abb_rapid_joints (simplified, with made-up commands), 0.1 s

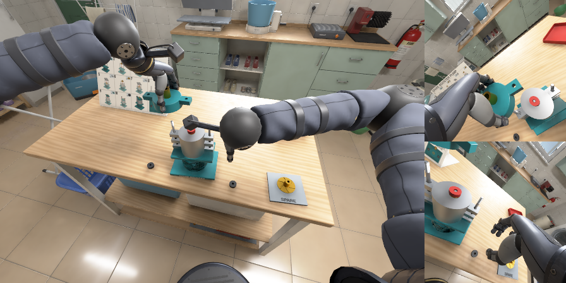R joints 92 33 -89 131 59 -107 114, 438 -103 192, 0 1 -100, 93 -37 0, 37, tips 15 21 124, 24 73 125, 6 73 125, -10 40 66, -21 39 60. L joints 104 34 -89 99 76 -72 49, 584 77 296, 0 0 -100, -95 32 0, 82, tips 15 0 124, 22 -96 126, 4 -97 125, -13 -92 122, -27 -92 108. Torso joints 757. Base. Head -6 48. Camera 129 -8 587, 67 -7 -74, -11 -99 0
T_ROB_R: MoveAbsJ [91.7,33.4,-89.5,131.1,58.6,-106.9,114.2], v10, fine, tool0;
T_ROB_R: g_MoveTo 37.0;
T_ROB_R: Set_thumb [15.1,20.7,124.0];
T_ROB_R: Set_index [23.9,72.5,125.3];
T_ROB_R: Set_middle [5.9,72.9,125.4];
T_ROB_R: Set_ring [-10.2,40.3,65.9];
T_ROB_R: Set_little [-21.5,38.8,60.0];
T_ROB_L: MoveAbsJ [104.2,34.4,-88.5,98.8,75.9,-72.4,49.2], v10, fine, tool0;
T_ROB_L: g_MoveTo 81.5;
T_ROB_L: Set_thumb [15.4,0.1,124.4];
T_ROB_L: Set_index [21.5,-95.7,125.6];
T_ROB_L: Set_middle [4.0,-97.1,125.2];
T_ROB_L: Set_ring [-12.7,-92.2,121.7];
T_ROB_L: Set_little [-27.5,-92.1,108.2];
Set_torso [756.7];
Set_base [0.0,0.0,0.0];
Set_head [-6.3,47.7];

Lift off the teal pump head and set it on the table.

T_ROB_R: MoveAbsJ [104.1,28.7,-91.9,124.5,70.0,-104.7,116.3], v500, fine, tool0;
T_ROB_R: g_MoveTo 37.3;
T_ROB_R: Set_thumb [15.3,20.7,124.0];
T_ROB_R: Set_ring [-10.3,40.2,65.8];
T_ROB_R: Set_little [-21.2,38.9,60.0];
T_ROB_L: MoveAbsJ [100.8,38.4,-89.1,95.2,76.7,-67.3,39.4], v400, fine, tool0;
T_ROB_L: g_MoveTo 66.4;
T_ROB_L: Set_thumb [15.0,-34.9,121.5];
T_ROB_L: Set_index [20.6,-77.4,126.5];
T_ROB_L: Set_middle [3.9,-86.3,125.1];
T_ROB_L: Set_ring [-11.8,-86.6,122.2];
T_ROB_L: Set_little [-27.4,-92.1,108.4];
Set_torso [755.5];
